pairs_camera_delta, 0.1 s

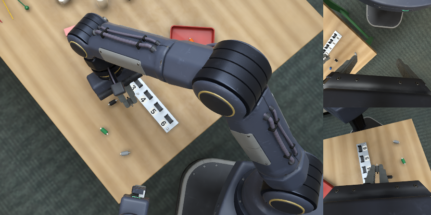R -80 -18 857, 26 55 79, -85 52 -7, 10. L -52 224 690, 1 15 99, -16 98 -14, 110. Camera 1713, 0 -14 -99

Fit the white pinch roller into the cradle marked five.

R: position x=+49 y=+5 z=+3 rotation rx=+0.1 ry=-0.8 rz=-5.2 grip=-2 | L: position x=+0 y=+0 z=+0 rotation rx=+0.1 ry=-0.1 rz=+0.0
